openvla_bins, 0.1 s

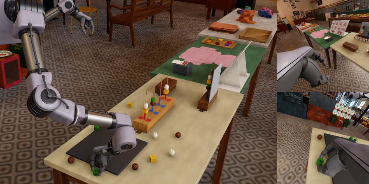R -168 318 1267, -24 94 26, -61 -35 71, 8, tips 15 30 124, 22 63 125, 5 44 74, -11 40 65, -27 38 59. L -316 -377 1971, 17 98 13, -70 22 -68, 18, tips 15 -24 124, 22 -69 126, 5 -44 74, -11 -40 66, -27 -38 59. Base. Camera 857, 6 -90 -43

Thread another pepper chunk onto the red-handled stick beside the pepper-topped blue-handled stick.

129 126 128 128 128 128 0 128 129 128 128 128 128 128 128 128 128 128 128 128 128 127 128 128 128 128 128 128 47 128 128 128 128 128 128 128 128 128 128 128 128 128 128 128 128 128 128
